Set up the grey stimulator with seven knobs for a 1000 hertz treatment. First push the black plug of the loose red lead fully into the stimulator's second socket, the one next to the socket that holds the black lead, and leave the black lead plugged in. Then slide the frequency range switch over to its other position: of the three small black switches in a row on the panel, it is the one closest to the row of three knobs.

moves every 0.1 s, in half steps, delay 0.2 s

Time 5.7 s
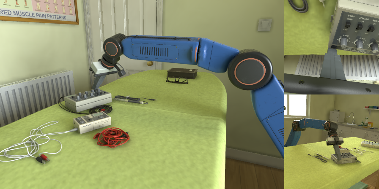C517 R442563481454576545430500429000

R552496486499532498500
R552496484499532498500
R549496481499532498500
R546496480499530498500
R541494483500526500500
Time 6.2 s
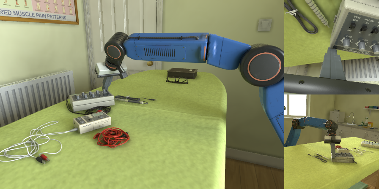C517 R454563478469577556413500451000

R533492485500522500500
R520484491500514500500
R511472493499508498500
R504450493495502497500
R500436485488498495510
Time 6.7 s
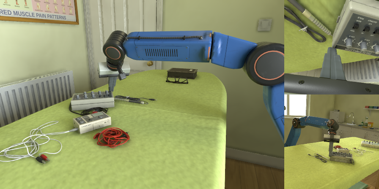C517 R461560474479577560406500467000

R504426468483492492500
R507430449481484484532
R514448426483468475500
R522472410484450469540
R531494395489432466500
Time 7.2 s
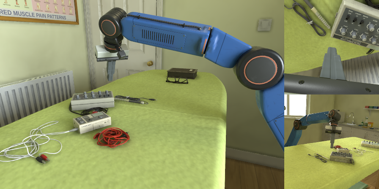C517 R462546464482586547411506455015

R537510387492420463500
R540518382493414465500
R540520384493412465500
R540522384492410469500
R540522382491410471500
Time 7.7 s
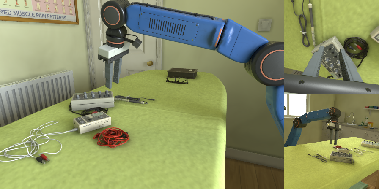C517 R471548436485594529466523409040

R542520384491410473500
R542520384490408476500
R542518384488408478500
R541520386487410481500
R537518395487416483500
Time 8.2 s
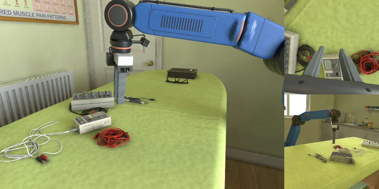C517 R480555406492599512548514414040

R533514411488428487500
R525510436489448490500
R517502461493468496500
R508500481497486497500
R504496491
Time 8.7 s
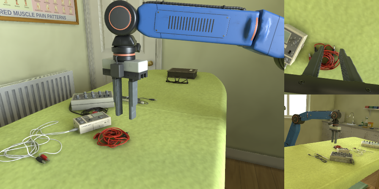C517 R487559386499600501588501452040

hold
R504494499498500501500
hold
hold
R502498499500500500496
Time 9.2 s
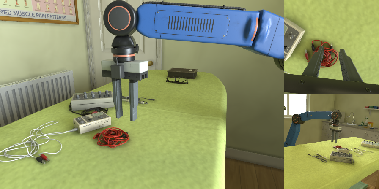C517 R488559385500600500589500454040

R504502501500500500488
R505506503
R505508503502500501480
R505512503
R507516502500500500496
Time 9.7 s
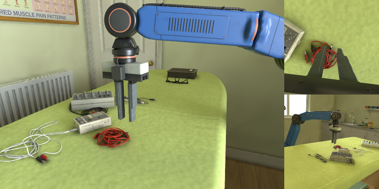C517 R488561385500600500589500454020

R507520504
R505520503500502500500
R504522501
R502526499
R501524498
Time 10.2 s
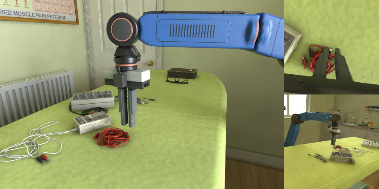C517 R489568386500600500589500453016

R501518496
R500510494
R501504496
R501500496
R501496498
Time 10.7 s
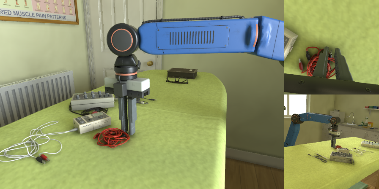C517 R489573386500600500589500454016

hold
hold
R502496499
hold
hold
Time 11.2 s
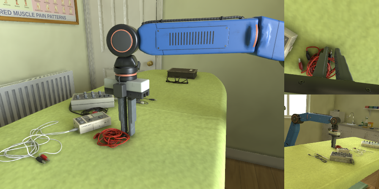C517 R488573385500600500589500454016

R502496499
hold
hold
R502496499
R502496499500500500484
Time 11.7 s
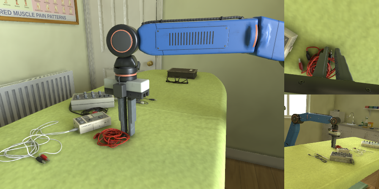C517 R488573385500600500589500454016

hold
hold
hold
hold
hold
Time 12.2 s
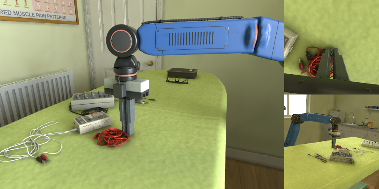C517 R488573386500600500589500454007

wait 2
R504494501
R505494505
R509494512
R511494520
R515492527
R519494534
R522496538
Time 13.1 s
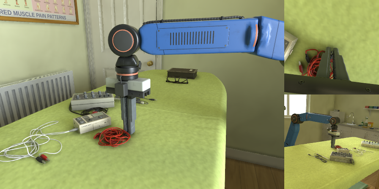C517 R490573389500600500589500454007

R524496537
R521498534
R517498527
R511498518
R509496512
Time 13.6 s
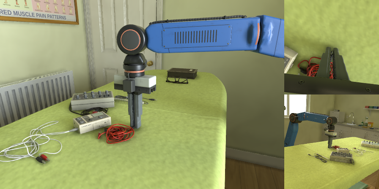C517 R495573398500600500589500454007

hold
hold
hold
R502496499
R502498499501500502510
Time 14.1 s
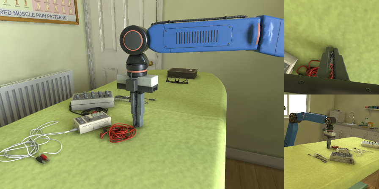C517 R496573400500600500589500454007

R502498499501500502509
R501496498500500500510
R502496499
R502498499
hold
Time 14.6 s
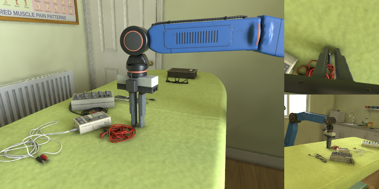C517 R496574400500600500589500454016

R501496498
R500494494504500499500
R500492492507500496500
R497490488509500496500
R497490488511500495500
